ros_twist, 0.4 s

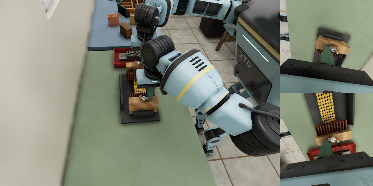R 590 -109 135, 0 0 -100, 100 1 0, 0. L 589 100 137, 1 1 -100, 100 1 1, 0. Base. Camera 683 431 596, -9 -60 -80, -99 11 4

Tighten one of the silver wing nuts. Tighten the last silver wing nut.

right_twist: {linear: {x: 0.010, y: 0.028, z: 0.033}, angular: {x: -0.01, y: 0.00, z: 0.01}}
right_gripper: {position: 0.019}
left_twist: {linear: {x: 0.008, y: 0.029, z: 0.032}, angular: {x: -0.01, y: 0.01, z: 0.00}}
left_gripper: {position: 0.018}
cmd_vel: {linear: {x: 0.000, y: 0.000}, angular: {z: 0.000}}
